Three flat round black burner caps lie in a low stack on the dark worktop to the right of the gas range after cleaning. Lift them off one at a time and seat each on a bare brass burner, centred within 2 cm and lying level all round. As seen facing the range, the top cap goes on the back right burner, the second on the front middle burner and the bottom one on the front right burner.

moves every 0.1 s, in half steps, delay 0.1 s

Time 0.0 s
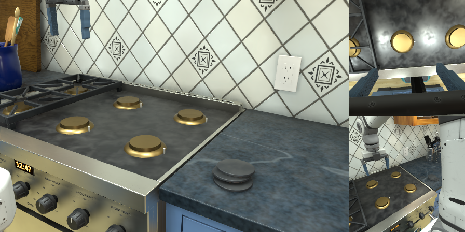C521 R434533467500600499587500450110e403444384

hold
R509502495
R521508487
R538516474
R557524462501500499500
R572530452
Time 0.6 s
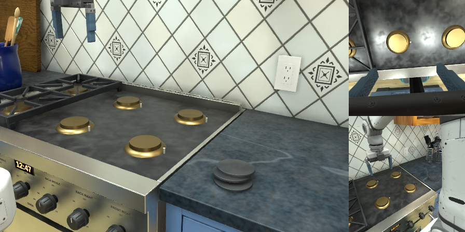C521 R441536462500600499587500450110e405444383

R584534446503500497500
R591536443
R591538440502500496500
R591538440
R591538440502500496500
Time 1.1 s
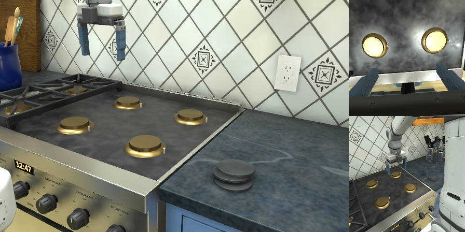C521 R463545447501600502587500450110e410445382

R592536441502500496500
R592538441502500496500
R592538441502500496500
R592538441502500496500
R592536441502500496500
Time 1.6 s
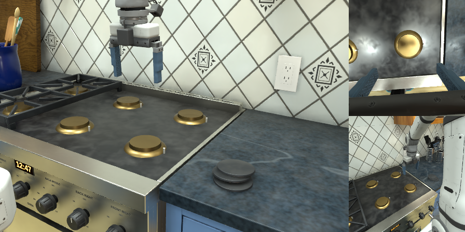C521 R487555432504600504587499450110e421447383

R592538441503500495500
R591540443
R590542441502500496500
R591544443502500496500
R590546441502500496500
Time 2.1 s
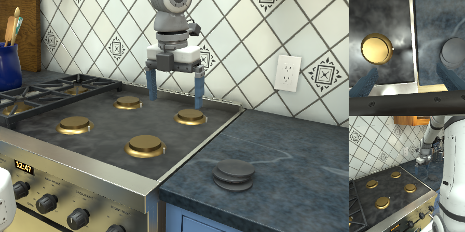C521 R510566417506600506587498450110e437453382

R589548444502500496500
R587550444
R582552448500500497500
R576552450500500497500
R563548460
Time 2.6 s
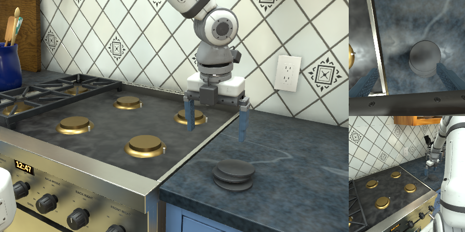C521 R532579403508599508587497450110e456463380

R547540469500502497500
R529526482
R512510492
hold
hold
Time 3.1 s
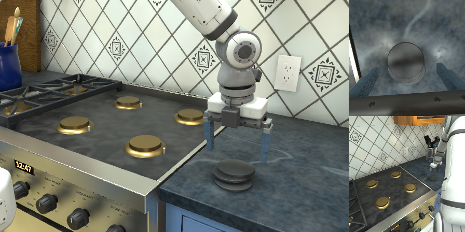C521 R539585399509599508586496449110e462468379

hold
hold
R504512507
R508526515
R509538516501500501500
R509538513
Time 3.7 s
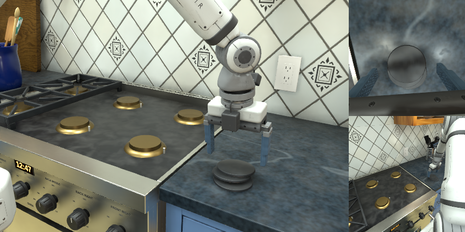C521 R540590401509599508586496449110e465471380

R505532509
R504524504
R501512501
hold
hold
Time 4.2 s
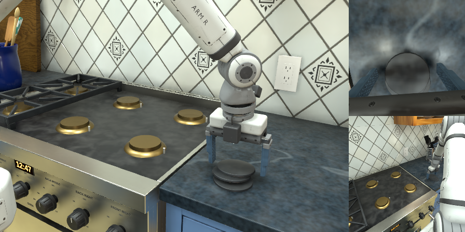C521 R541595402509599508586497449110e468474381

R500500500500500500465
hold
hold
hold
hold
hold
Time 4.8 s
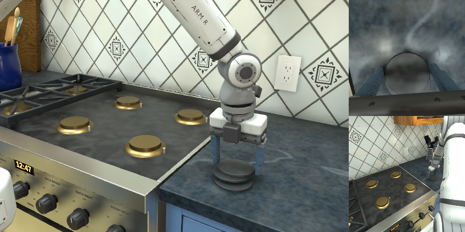C521 R541595402509599508586497449085e468474381

hold
hold
R500486500
R498470504
R493454525
R487448549
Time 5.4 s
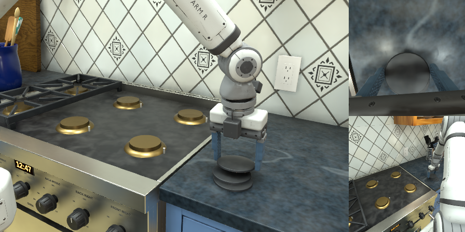C521 R541590404509599508586497449085e466472382

R483458580501498499500
R479474599503498500500
R476488608504500499500
R476494611506500500500
R476498611
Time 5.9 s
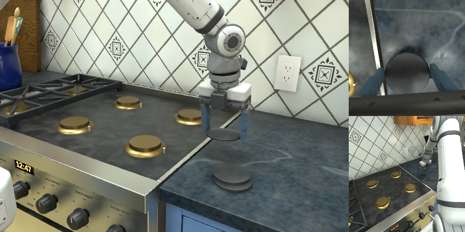C521 R535584428509599511586497450085e461470392

R476498611504500499500
R474500609504500499500
R474498609506500500500
R476498608506500500500
R477498609
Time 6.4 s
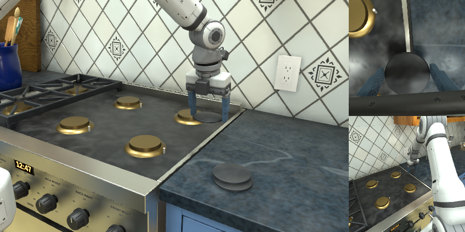C521 R529584457509599514586499449085e458475405

R476498611504500499500
R476500611504500499500
R476506608504500499500
R477512604
R479526591503500500500
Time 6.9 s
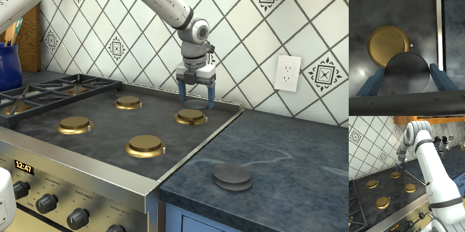C521 R523585485510598516586499449085e456484420

R485540576
R490546546503500500500
R495542521
R498530504
R499520499
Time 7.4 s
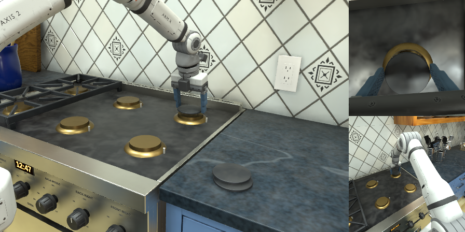C521 R520596496510598518586500449085e457493427

hold
hold
R501502499500500500525
hold
hold
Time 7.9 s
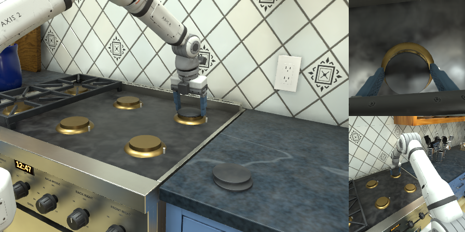C521 R520597496511598517586499449092e457494427

hold
hold
hold
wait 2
R499484499
R499466496
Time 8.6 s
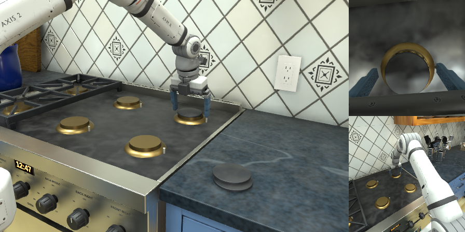C521 R520596496511598517586500449110e457493427

R501448480
R505442458
R512450427
R515468403
R517484390
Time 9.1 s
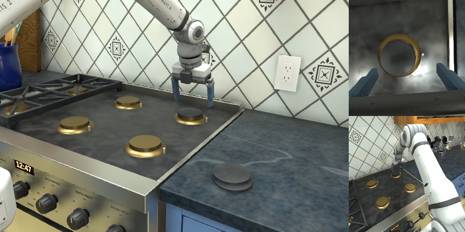C521 R522584483511598518586500449110e456481417

R516492389
R516498389
R517500388
R517500388
R517500388
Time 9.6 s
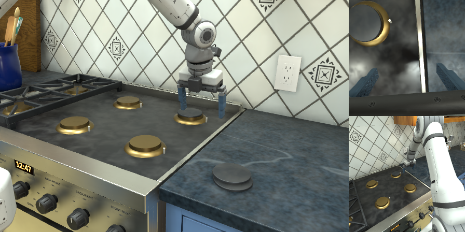C521 R527583454510598518586500449110e456472402

R517500388
R517500388
R516502389
R516506389
R517508388
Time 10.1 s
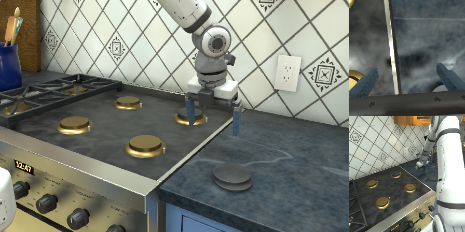C521 R531584425510598518586500449110e458467388

R519508389
R516510395
R514512402
R511510420
R509508441
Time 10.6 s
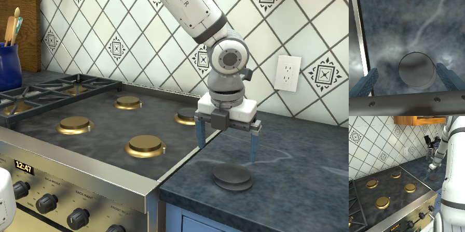C521 R535587399510598518586501449110e461467376

R503504470
hold
hold
hold
R507510507
